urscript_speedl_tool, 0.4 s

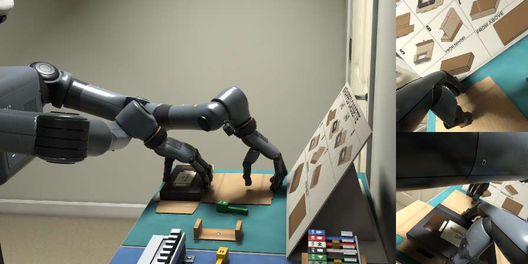R -58 532 1305, 7 98 21, 98 -2 -20, 96, tips 17 -11 122, 29 105 124, 6 105 125, -18 105 121. L 134 537 1264, -16 99 2, -98 -16 10, 48, tips 17 -15 124, 26 -78 125, 6 -83 125, -15 -78 121. Camera 560, -2 30 95, 100 5 0

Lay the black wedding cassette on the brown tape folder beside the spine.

speedl(in_tool([-0.001, 0.000, 0.000, 0.00, 0.00, 0.00]), a=5) # right
rq_move(30) # right
set_thumb([0.000, 0.000, 0.000]) # right
set_index([0.000, 0.000, 0.000]) # right
set_middle([0.000, 0.000, 0.000]) # right
set_ring([0.000, 0.000, 0.000]) # right
speedl(in_tool([-0.001, 0.017, -0.013, 0.04, 0.00, -0.02]), a=5) # left
rq_move(161) # left
set_thumb([0.000, 0.000, 0.000]) # left
set_index([0.000, 0.000, 0.000]) # left
set_middle([0.000, 0.009, -0.004]) # left
set_ring([0.000, 0.000, 0.000]) # left
